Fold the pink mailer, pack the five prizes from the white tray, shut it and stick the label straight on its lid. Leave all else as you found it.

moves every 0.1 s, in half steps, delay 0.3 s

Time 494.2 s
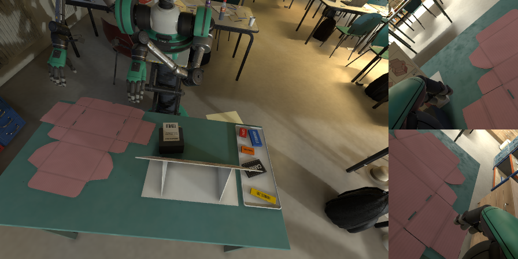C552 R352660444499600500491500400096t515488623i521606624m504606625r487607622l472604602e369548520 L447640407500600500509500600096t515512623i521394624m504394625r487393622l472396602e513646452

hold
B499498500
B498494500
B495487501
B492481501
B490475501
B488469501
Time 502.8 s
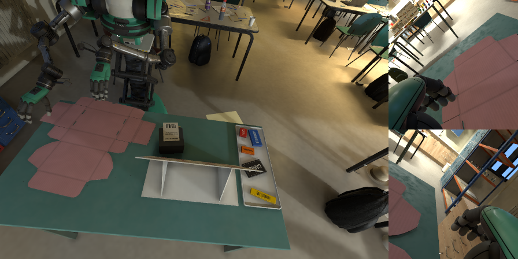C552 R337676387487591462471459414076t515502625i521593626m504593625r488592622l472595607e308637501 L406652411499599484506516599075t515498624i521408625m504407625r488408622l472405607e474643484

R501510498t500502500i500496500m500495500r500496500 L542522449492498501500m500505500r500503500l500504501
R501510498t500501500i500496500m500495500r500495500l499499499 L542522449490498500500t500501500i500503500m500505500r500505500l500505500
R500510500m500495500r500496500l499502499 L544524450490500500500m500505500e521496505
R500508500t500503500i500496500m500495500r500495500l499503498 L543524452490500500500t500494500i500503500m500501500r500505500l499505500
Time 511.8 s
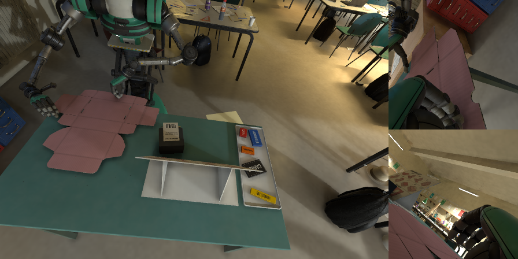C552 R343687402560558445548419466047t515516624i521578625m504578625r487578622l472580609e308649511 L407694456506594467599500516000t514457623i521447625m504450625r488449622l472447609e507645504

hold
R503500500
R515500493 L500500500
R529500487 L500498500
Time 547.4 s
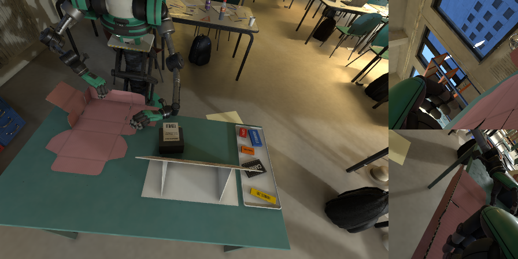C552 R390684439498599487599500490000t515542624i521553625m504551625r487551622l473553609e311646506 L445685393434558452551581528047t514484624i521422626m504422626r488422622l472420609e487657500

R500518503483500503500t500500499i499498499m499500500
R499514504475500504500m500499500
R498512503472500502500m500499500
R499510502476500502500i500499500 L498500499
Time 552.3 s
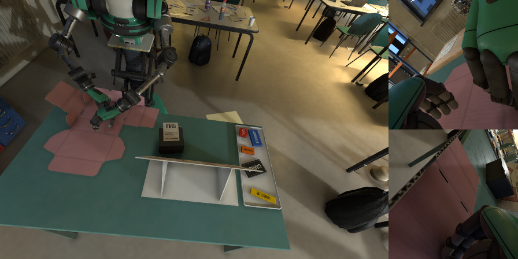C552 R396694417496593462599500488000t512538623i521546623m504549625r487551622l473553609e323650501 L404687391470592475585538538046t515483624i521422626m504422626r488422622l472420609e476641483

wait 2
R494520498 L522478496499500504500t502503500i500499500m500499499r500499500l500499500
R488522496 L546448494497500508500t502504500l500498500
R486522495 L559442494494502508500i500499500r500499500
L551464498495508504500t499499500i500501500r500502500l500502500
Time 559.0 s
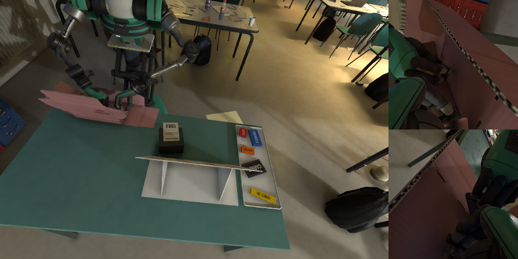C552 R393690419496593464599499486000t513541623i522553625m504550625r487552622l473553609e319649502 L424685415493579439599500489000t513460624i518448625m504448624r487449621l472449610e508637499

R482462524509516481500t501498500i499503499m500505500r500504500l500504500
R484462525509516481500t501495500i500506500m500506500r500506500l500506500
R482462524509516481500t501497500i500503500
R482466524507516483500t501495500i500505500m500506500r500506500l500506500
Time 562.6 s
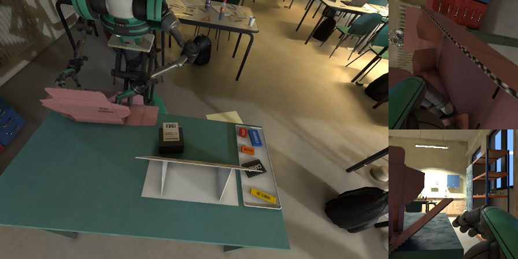C552 R339691457542552425458438434093t515493625i521601626m504601625r487601622l472600605e320662589 L424686415494579440599500490000t516458623i519446626m504447625r487450621l473450608e508637499

R500498500
hold
R501498496500498500500
R502488477500492500500 Lt503475488r501503499l501500500
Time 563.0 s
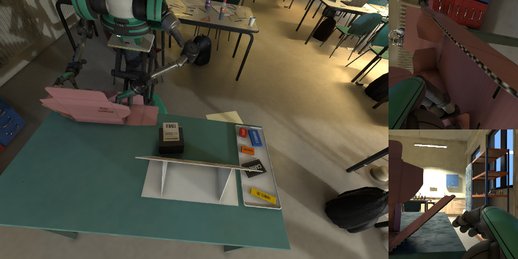C552 R339692451541552425458438434093t515493625i521601626m504601625r487601622l472600604e321665584 L424686415494579439599500490000t517458623i522446626m504448625r487450621l472450608e508637499

R503476458500486500500
R510468453500486500500
R517464463500488500500
R530460480
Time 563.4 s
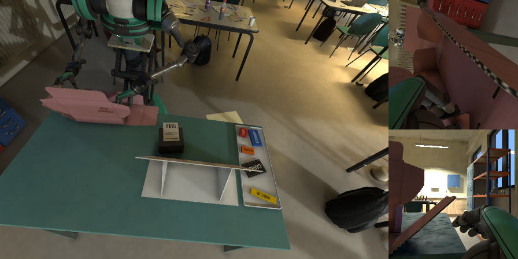C552 R339691450543552426460438433093t515493625i521601626m504601625r487601622l472600604e319664582 L424686415494579439599500490000t517459623i522446626m504448625r487450621l472450608e508637499

R539458494
R547460500
R550464499 Lt502475488i498522489
R554470500
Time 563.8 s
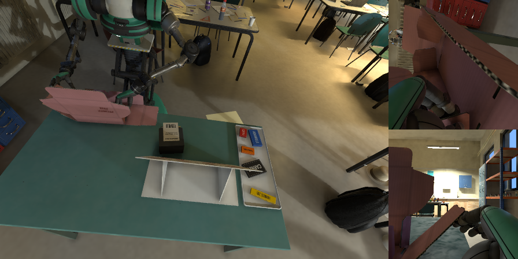C552 R343684442549552430465438430093t515493625i521601626m504601625r487601622l472600604e313665575 L424686415494579439599500490000t517458623i522446626m504448625r488450621l473450609e508637499

R556474501
R559480501 L502516501503494500500
R557484500 L502524504506488499500
R537492500i501499499 L502530507508484499500
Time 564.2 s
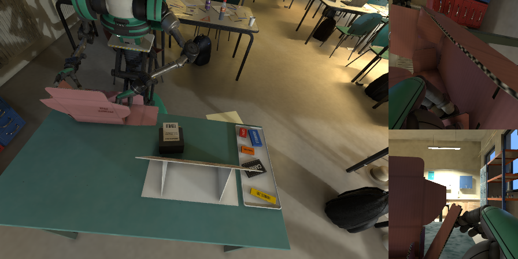C552 R353677442549552430465438430093t515493625i521601626m504601625r487601622l472600604e326670576 L424686415494579439599500490000t516458623i520446626m504448625r488450621l473450609e508638499

L502530504508484499500
R501502498 L502524501
hold
L504512498
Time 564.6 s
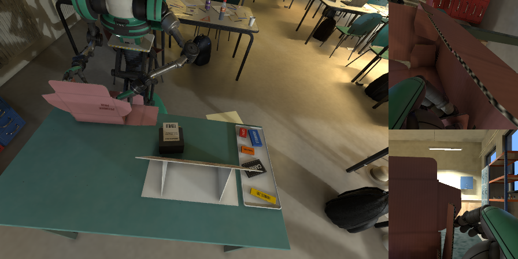C552 R364673442549551429465437430092t515493625i521600626m504601625r487601622l472600604e338674576 L424688416498580441600500497000t515458623i519446626m504447625r488450621l473450609e508638500

hold
Ri500501501
hold
hold
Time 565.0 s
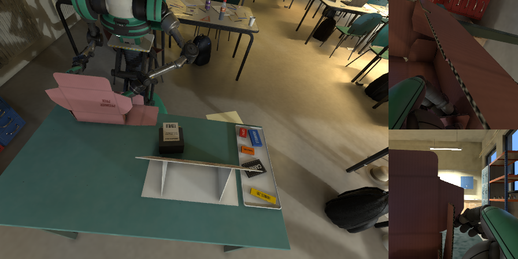C552 R364673442549551430465437430092t515493625i521600625m504601625r487601622l472600604e338674576 L424690417500581442600500500000t515458623i519446626m504447625r488450621l473450609e507639500

R503500500502500501500
Ri501499500
Lt503476489i500522489
hold
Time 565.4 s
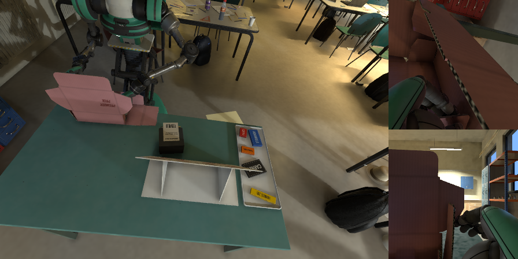C552 R364673442549551430465437430093t515493625i521601626m504601625r487601622l472600604e338674576 L424690417500581442600500500000t515458623i519446626m504447625r488450621l473450609e507639500

hold
R502500484489500502500t500501500i500499500r500497499l500498501
R504500471480498503500t500506501i500496501m500498500r500495499l500496502
R508502471479492509500t500516503i499491502m500495501
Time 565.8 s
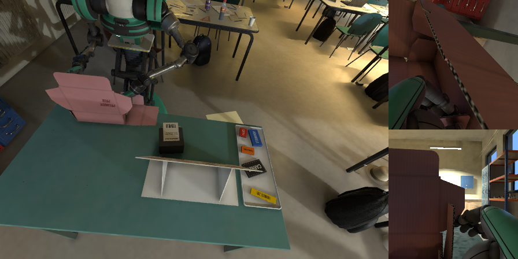C552 R364673443549552430465438430093t515493625i521601625m504601625r487601622l472600604e338674576 L424690417500581442600500500000t515459623i520446626m504447625r488450621l473450609e507639500

R511502481480486517500t500519502i500490501m500494500r500496500l500497501
R513502485482482521500t501511501i500494501m500497500l500498501
R513502485488480523500t501498500i500501500m500500499
R515502486495480524500t500494499i500502499r500498500l500498501
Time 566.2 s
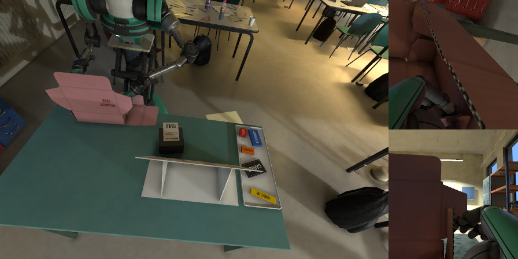C552 R365673438549546426469430436084t515499626i521597626m504599626r487597621l472597606e333674571 L424690417500581442600500500000t516459624i521447626m504448625r488450621l473450609e507639500

R517502487504480525500
R515502489512480524500
R515502489518482526500i501500500m500499500r500499500
R516504492522488528500t500501499i501499500r500498500l500499500
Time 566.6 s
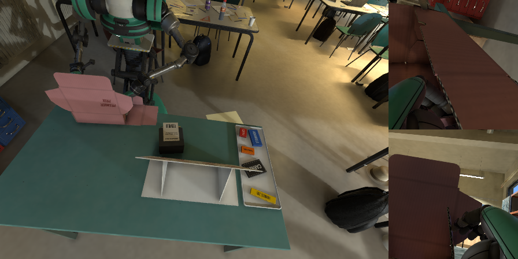C552 R368674436551547428490421440075t515504627i520593627m504596625r487594621l472595607e317670563 L424690416500581442600500501000t516459624i521447626m504448625r488450621l473450609e507639500

R516504492522492531500
R515506493522492531500i501498500m500498500l500499500
R513506492520488527500t500503500i501497500m500497500r500498500l500498501
R515506493518480523500t500504500i501497500m500496500r500497500
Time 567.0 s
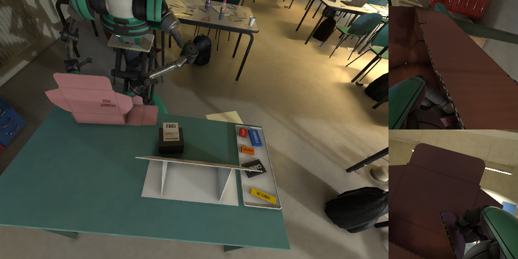C552 R370675434549564440511428432076t515503626i520593626m504596625r487592621l472593608e306664554 L424690416500581442600500501000t516459624i521447626m504448625r488450621l473450609e507639500

R516506495515472521500i501497500r500497500l500497501
R515506496514468518500t500504500m500497500r500497500l500497501
R512506497514470518500t500504500i500497500r500497500
R509508494519478519500t500504500i500496500m500497500r500497500l500498500 Lt501476489i498522489m500504498r500502499
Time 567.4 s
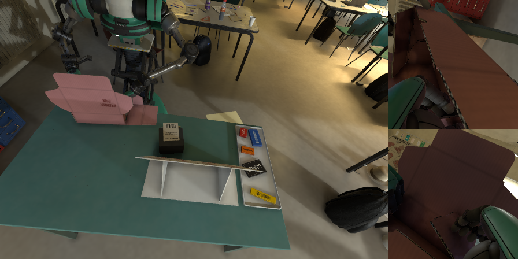C552 R373677434539580454531442425072t515505625i520591626m504593625r487590621l472591608e300658544 L424690416500581442600500501000t516459624i521447626m504448625r488450621l473450609e507639500

R508510493524488522500l500498500
R508514493527494524500t500504499i500497500m500497500r500497500l500497500
R506516492526500526500t500505499i500497500m500496500
R505516494520502530500t500507499i500495500m500496500r500496501l500497500
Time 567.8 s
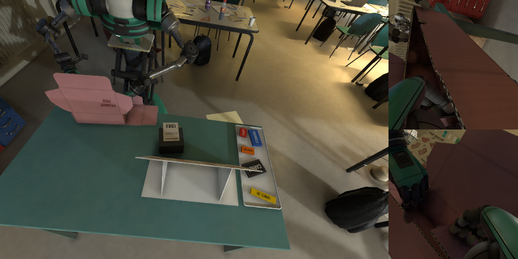C552 R375678434535589471552456427066t515508625i521588625m504590625r487586621l472588609e293646531 L424690416500581442600500501000t516459624i521447626m504448625r488450621l473450609e507639500

R504516495518504533500t500508500i500495500m500495500r500495501l500497500
R502516497514504535500t499504500i500498500m500498500r500497500l500499500
R502516497510504537500t499499500i500502500r500499500l500502500
R502516497507504538500t499496500i500504500m500501500r500501500l500504500
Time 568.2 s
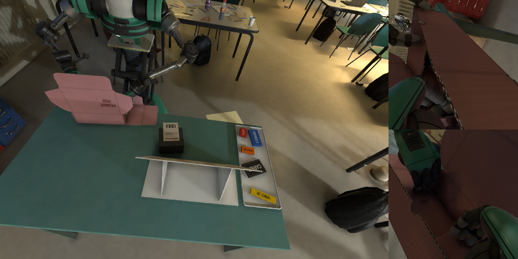C552 R375681433518598487559479422058t516511624i521583625m504586625r487584621l472584609e297645521 L424690416500581442600500501000t515459624i522447626m504448625r487450621l473450609e507639500

R501514498507502535500t499496500
R496510505517498517500t499495500i500503500m500502501r500503500l500503500
R492504514527492500500t499497500
R487502515527486490500t500497500i500503500m500503500r500503500l500503500
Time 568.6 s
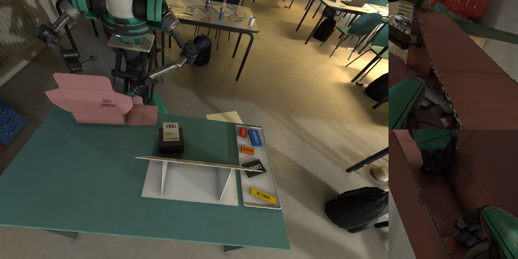C552 R375684433492600495560501420057t516512624i521583625m504584625r488584621l472585609e303645512 L424690416500581442600500501000t515459624i522447626m504448625r487450621l473450609e507639500

R483500510519478491500t500498500
R479502505511472495500t500497500i500503500m500503500r500501501l501502499
R477502498506466499500l500502499
R478502494503464500500t500498500m500502500l500503499
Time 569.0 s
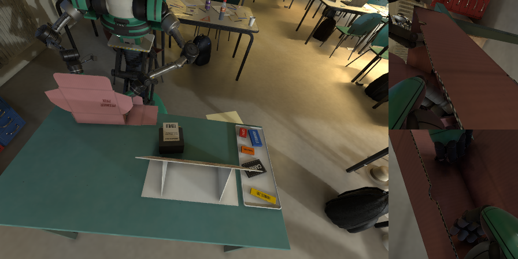C552 R374684436486599508564515425064t515507624i521586625m504586626r488590621l472589609e305644509 L424690416500581442600500501000t515459624i522447626m504448625r487450621l473450609e507639500

R478502489500464500500r499497500l499503499 Li498523488
R479504487500464500500
R482504484501462498500t500502500i500499500m500498500r499501500l499499500
R485504484500462497500t500505500i500498500m500499500r500499500l500498501
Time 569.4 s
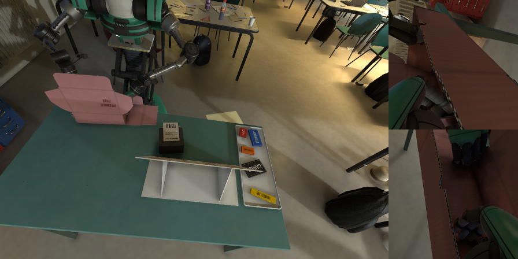C552 R370684437486598510580517443069t515505624i521589625m504589625r488593622l474590609e304642508 L424690416500581442600500501000t515459624i522447626m504448625r487450621l473450609e507639500

R487504483498464496500t500508500i500496500m500498500l500495501
R490506483498466496500i500497500m500498500r500499500l500495501e511492485
R493504482499470494500r500499500
R496504485499474494500
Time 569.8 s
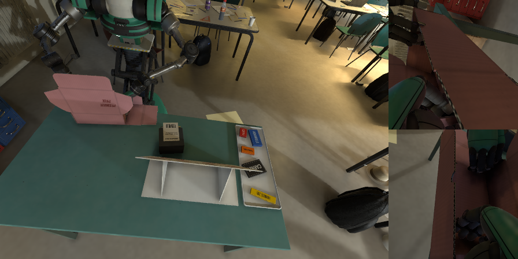C552 R366685434485599506593516467067t515506624i521588625m504589625r488593622l472591608e305641506 L424690416500581442600500501000t515459624i520447626m504448625r487450621l473450609e507639500

R498506486499478494500t500505500i500496500m500494500l500497500
R499506487499480494500r500499500l500496500
R499506487499484494500t500504500i500496500m500495500l500496500
R500504493500490497500t500504500i500495500m500495500l500496500
